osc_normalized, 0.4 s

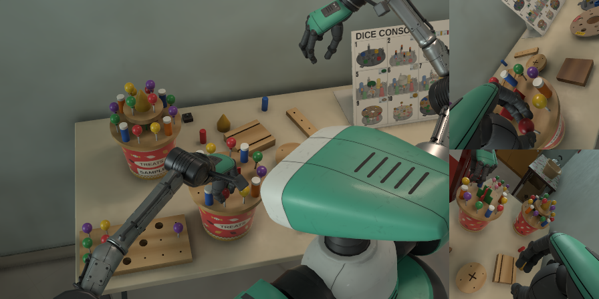R 478 -370 357, -1 0 -100, 49 87 -1, 22, tips 15 28 125, 24 65 126, 7 65 126, -10 40 66, -22 40 59. L 400 14 215, -6 -5 -100, -41 91 -2, 17, tips 15 -31 124, 24 -62 125, 6 -64 125, -10 -42 56, -22 -41 51. Base. Camera -137 486 1126, 51 -45 -73, -66 -75 0

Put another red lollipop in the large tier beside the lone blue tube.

[0.000, 0.000, 0.000, 0.000, 0.000, 0.000, 0.54, 0.000, 0.000, 0.000, 0.000, 0.000, 0.000, 0.000, 0.000, 0.000, 0.000, 0.000, 0.000, 0.000, 0.000, 0.000, 0.000, 0.000, 0.000, 0.000, 0.000, 0.000, 0.52, -0.009, 0.080, 0.014, 0.006, -0.045, 0.010, 0.000, -0.043, 0.010, 0.000, 0.000, 0.000, 0.000, 0.000, 0.000, 0.000, 0.000, 0.000]
